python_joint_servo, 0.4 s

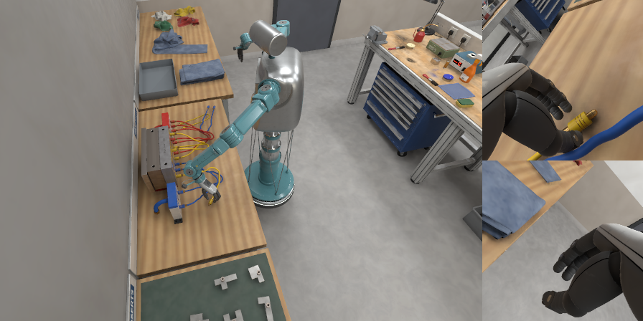R joints 89 108 -92 141 50 -93 103, 274 -504 237, 0 0 -100, 35 -94 0, 28, tips 15 26 124, 21 68 125, 4 68 125. L joints 74 58 -117 47 93 -84 158, 321 633 28, 0 8 -100, 97 -25 -2, 28, tips 15 -25 124, 21 -68 125, 4 -69 125. Torso joints 403. Base. Camera 40 1416 1305, 9 -64 -76, -99 -11 -2
right.servo_j([1.552, 1.890, -1.597, 2.454, 0.878, -1.631, 1.792])
right.gripper.move(0.028)
right.move_thumb(0.015, 0.026, 0.124)
right.move_index(0.021, 0.068, 0.125)
right.move_middle(0.004, 0.068, 0.125)
left.servo_j([1.292, 1.015, -2.035, 0.818, 1.615, -1.475, 2.759])
left.gripper.move(0.028)
left.move_thumb(0.015, -0.025, 0.124)
left.move_index(0.021, -0.068, 0.125)
left.move_middle(0.004, -0.069, 0.125)
torso.move(0.403)
base.move(0.000, 0.000, 0.000)

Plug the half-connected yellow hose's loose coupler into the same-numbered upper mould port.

right.servo_j([1.552, 1.888, -1.597, 2.455, 0.879, -1.634, 1.794])
right.move_index(0.021, 0.069, 0.125)
left.servo_j([1.240, 0.972, -2.021, 0.754, 1.633, -1.449, 2.746])
left.move_thumb(0.015, -0.026, 0.124)
